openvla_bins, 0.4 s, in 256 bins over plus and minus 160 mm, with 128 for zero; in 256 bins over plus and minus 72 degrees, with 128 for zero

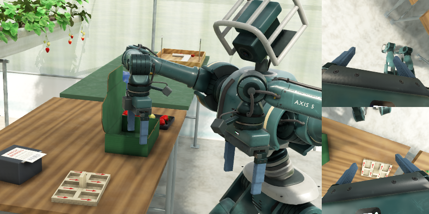R -72 78 1354, -6 96 28, 35 28 -89, 110. L 182 157 1017, -6 96 28, -35 -28 89, 110. Base. Camera 643, 5 -96 -28

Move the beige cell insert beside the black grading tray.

101 143 129 127 138 131 162 128 128 128 128 128 128 255 128 128 128
